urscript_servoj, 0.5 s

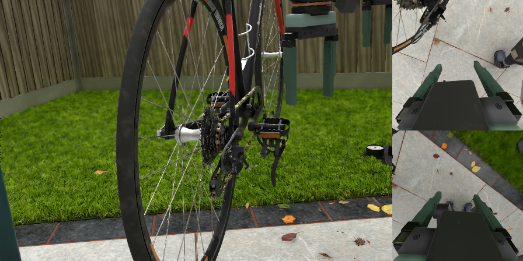R joints 78 1 -79 83 -104 99 -100, 407 58 608, 0 0 -100, 0 -100 0, 80. L joints 38 126 -79 111 108 -50 -18, 162 569 575, 0 0 -100, 0 -100 0, 80. Torso joints 30. Camera -360 1108 736, 83 -48 -28, -52 -85 -7
servoj([1.3563, 0.0168, -1.3859, 1.4522, -1.8084, 1.7202, -1.7445]) # right
rq_move(0) # right
servoj([0.6622, 2.1935, -1.3816, 1.9456, 1.8896, -0.8668, -0.3129]) # left
rq_move(0) # left
set_torso([0.030])

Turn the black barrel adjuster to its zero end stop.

servoj([1.3573, 0.0162, -1.3809, 1.4526, -1.8074, 1.7263, -1.7441]) # right
servoj([0.6640, 2.1968, -1.3792, 1.9465, 1.8922, -0.8723, -0.3146]) # left
set_torso([0.014])
